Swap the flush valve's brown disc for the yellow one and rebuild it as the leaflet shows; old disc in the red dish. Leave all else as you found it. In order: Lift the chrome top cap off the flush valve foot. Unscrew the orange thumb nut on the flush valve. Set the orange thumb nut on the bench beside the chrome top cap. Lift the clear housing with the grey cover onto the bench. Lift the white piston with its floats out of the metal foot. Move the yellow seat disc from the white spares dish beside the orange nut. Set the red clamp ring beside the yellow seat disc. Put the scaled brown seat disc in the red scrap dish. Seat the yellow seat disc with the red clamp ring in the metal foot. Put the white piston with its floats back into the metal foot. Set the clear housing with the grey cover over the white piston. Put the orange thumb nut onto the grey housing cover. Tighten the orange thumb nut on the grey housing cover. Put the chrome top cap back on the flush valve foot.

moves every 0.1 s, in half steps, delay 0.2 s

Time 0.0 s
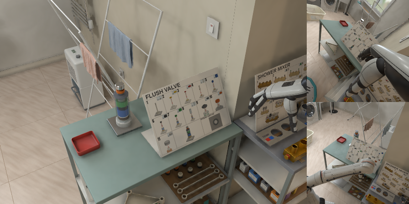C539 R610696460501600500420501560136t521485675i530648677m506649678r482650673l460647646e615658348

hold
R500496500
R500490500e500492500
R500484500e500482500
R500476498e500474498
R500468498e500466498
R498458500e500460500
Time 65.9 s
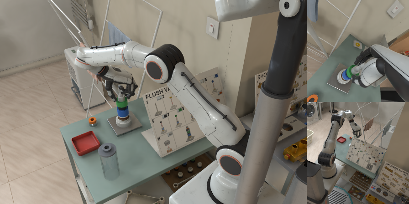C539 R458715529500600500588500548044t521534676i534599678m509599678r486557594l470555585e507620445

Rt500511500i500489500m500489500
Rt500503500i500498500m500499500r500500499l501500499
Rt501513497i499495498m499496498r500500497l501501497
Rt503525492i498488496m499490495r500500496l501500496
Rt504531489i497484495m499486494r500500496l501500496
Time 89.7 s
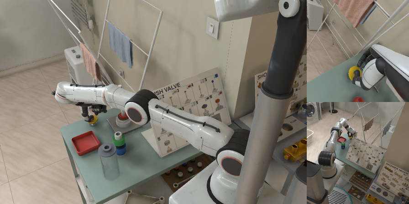C539 R420752534505600501554497584005t524548654i525584657m509564592r486561582l469559574e488665447

R504478498500502502500t500492501i499508500m500499507r500500505l500499503
R504456500500504504500t499486503i498513500m500499504l500500502
R508428499502510506500t499488500i498511499m500500503r500500503l501499503
R512410495505516508500i499507500r500500503l501499504
R516394493507520510500i500502500r500499502
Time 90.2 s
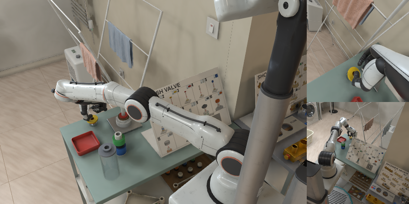C539 R420747534503600501555497583016t524540656i524593657m509561603r486559590l469556580e489661447

R521388488507522510500r500499501
R529388486509522509500r500499501l500501501
R537392483509522507500r500499501
R545394481509522507500
R552400476509522507500
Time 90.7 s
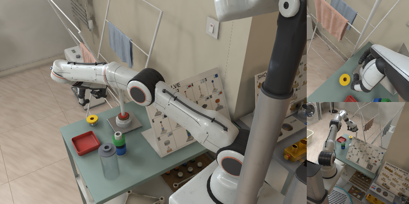C539 R424720532495599509570498572027t523533654i524600657m509562605r486558593l470555584e493639444

R566408471509522507500
R576420467508522505500
R582440466508522505500
R584464464508520503500
R580504466508520503500
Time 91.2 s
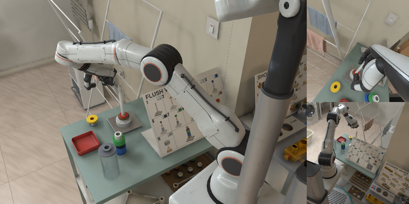C539 R438694526489597520583498556027t523533654i524600657m509562605r486557594l469555584e506613435

R568542471508520503500
R552580476508522501500
R537602481510522503500
R525610486512522503500
R517610489512522503500
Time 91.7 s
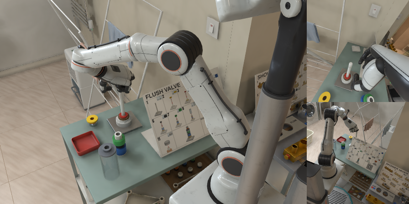C539 R457699518488594531592499540027t523533654i524600657m509562605r486557594l469555584e517602428

R511606491510522503500
R508602493510520503500
R504580496508514503500
R502556498506510502500
R504530498
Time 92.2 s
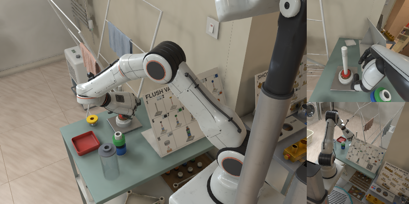C539 R461729516492590544598499520027t523533654i524600657m509562605r486557594l469555584e505613433

hold
hold
hold
hold
R499502520
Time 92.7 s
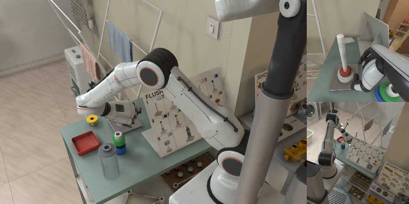C539 R461737516494588547599499516027t523533654i524600657m509562605r486557594l469555584e502618435

R495506540
R492516557
R492522559
R495526542
R497524518502500502500
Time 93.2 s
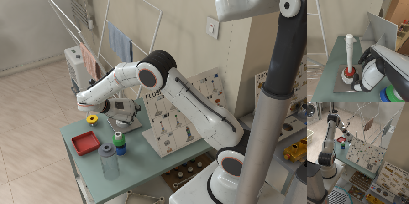C539 R459739524494589546599498515027t523533654i524600657m509562605r486557594l469555584e500623439

R500520504
R502512500
R502506500
hold
hold
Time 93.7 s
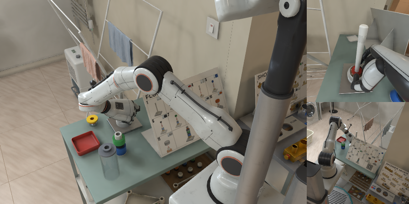C539 R458745530494588547599499515027t523533654i524600657m509562605r486557594l469555584e498629443

Rt501504500i500497500
Rt501507500i500495500
Ri501495500
Rt500499500i501495500
Ri501495500
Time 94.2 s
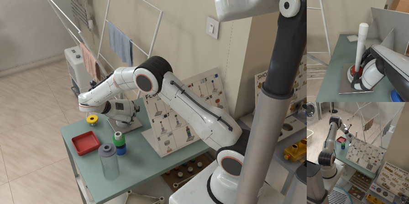C539 R458746530494588547599499515021t524537655i524596657m509562605r486557594l469556584e498629443

Ri500495500
Ri500495500
Rt500502500i500499500
Rt500506499i500498499m500500499r500500499l501500499
Rt501508498i501496497m500499495r500500496l501501496
Rt501509498i501493497
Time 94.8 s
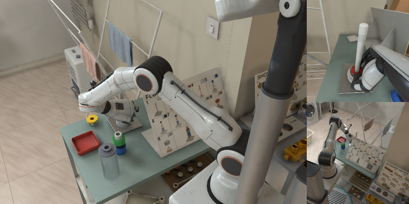C539 R458746530494588547599499515020t524535655i525590657m509562605r486557594l469556584e498629443

Rm500500495r500500496l501501496
Ri501492497m500500495r500500496l501501497
Rr500500496l501501497
Rt500509497m500500496r500501496l500501497
Rm500500496r500501496l500501497
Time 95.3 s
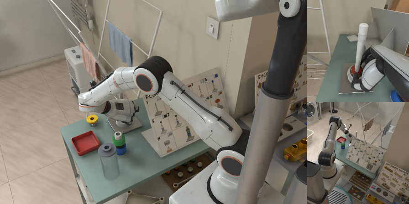C539 R458746530494588547599499515019t524536655i524591657m509561597r486557587l470557578e498629443

hold
R504496498m500501496r499501496l500501497
R504480498
R502460500
R502434500m500502498r500502498l500501499
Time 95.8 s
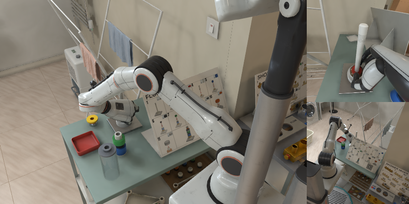C539 R458745529494588547599499515019t524536655i524591657m509562591r486558582l469559574e498629443

R502416500
R502404500
R504404500
R504406500
R502406500
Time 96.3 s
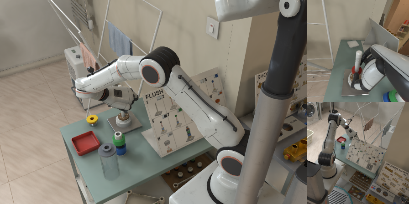C539 R458725529493588547599499516020t524536655i524591657m509564589r486560580l469560572e503619439

R502406500
R502402500
R504402500500500500500
R502398500500498500500
R502394500
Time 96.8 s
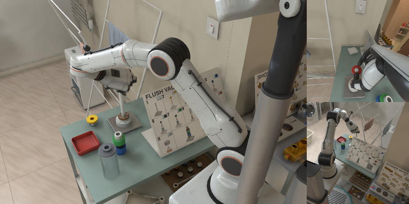C539 R458699529493588546599499516020t524536655i524591657m509564589r486560580l469560572e510610435

R502390498500496500500
R502386498
R502390498502496500500
R498390498
R498390496500498500500
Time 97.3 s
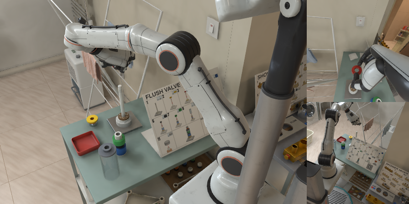C539 R458669529492589546598500519020t524536655i524591657m509564589r486560580l469560572e516603431

R496392496500496500500
R496390496
R493398492500496498500
R487412489
R483438487502498500500
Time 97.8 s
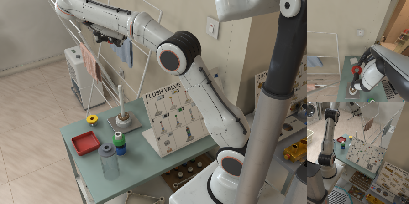C539 R457639528490589545598500522020t524536655i524591657m509564589r486560580l469560572e517603430

R477470484502498500500
R473510480502498500500
R469544480502498500500
R459570485500496500500
R451584491500496500500
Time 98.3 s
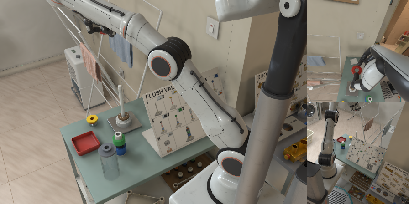C539 R450631523490589545597499524020t524536655i524591657m509564589r486560580l469560572e510608431

R448590508500496500500
R449594518500496502500
R462598523500496502500
R473600520500494502500
R483604515500494502500
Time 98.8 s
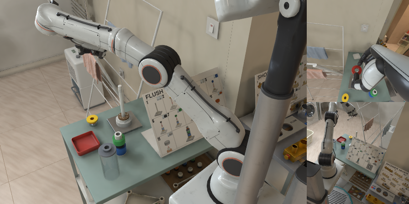C539 R437655525489589545596499527020t524536655i524591657m509564589r486560580l469560572e503614432

R489606511
R492608507500496502500
R496608506500494502500
R498610504500494502500
R498608504
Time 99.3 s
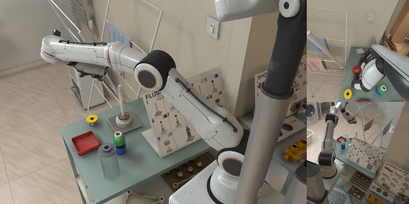C539 R432684528487589545595499530020t524536655i524591657m509564589r486560580l469560572e500619434

R498612502500496500500
R500608502500494500500
R502608502
R502610502498496502500
R502606502498494502500
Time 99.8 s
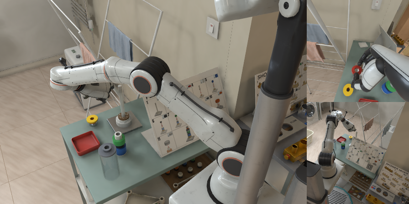C539 R431715529486588544594498534020t524536655i524591657m509564589r486560580l469560572e496626436

R502596500
R504578500500496500500
R504558500
R502528500
hold
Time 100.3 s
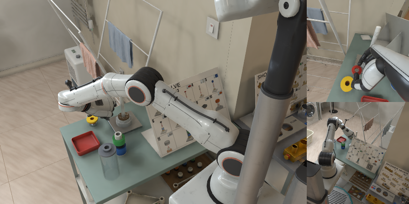C539 R431741529484589543593498537020t524536655i524591657m509564589r486560580l469560572e491637439

hold
hold
R504498500
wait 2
R484500501502500500500
R464502503504500500500
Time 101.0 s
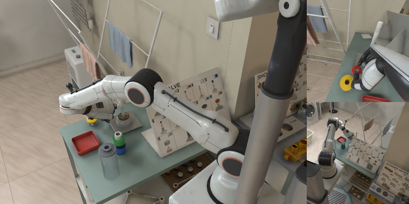C539 R431743529484589543593499538020t524536655i524591657m509564589r486560580l469560572e491639440

R450510502504500498500
R448516504506498498500
R462520503
R482522501
R496516500502500502500
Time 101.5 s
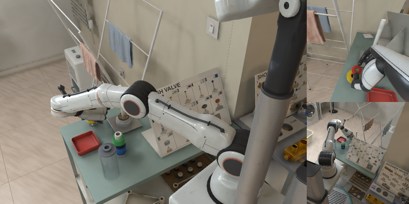C539 R421745530485588546593496538020t524536655i524591657m509564589r486560580l469560572e486652439

R500512500
hold
hold
hold
hold
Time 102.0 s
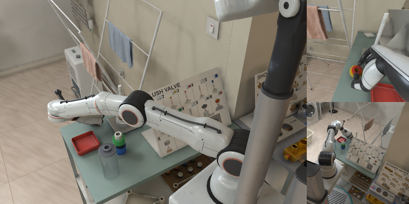C539 R418750530485587547593496538020t524536655i524591657m509564589r486560580l469560572e484659439

Rt500504498i501496498
R504496500t501500500i500499500
Rt500499500i500501500
Rt500498500i500502500
Rt499497500i499503500
R502498500t499496500i499507500m500498507r500497504l500500503
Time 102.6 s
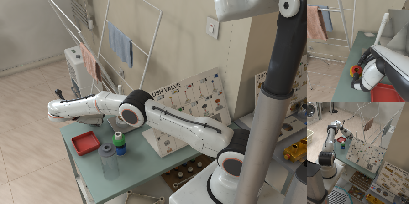C539 R418749530485587547593496538021t524536655i524592657m509564589r486560580l469560572e484659439

Rt500499500m500499508r500497509l501497507
Rt500501500i500503499m500499508r500497509l502495506
R504496500m499500508r500499504l501497506
R504486500m499499508r500500503l500500504
R502476500r500500503l500501504
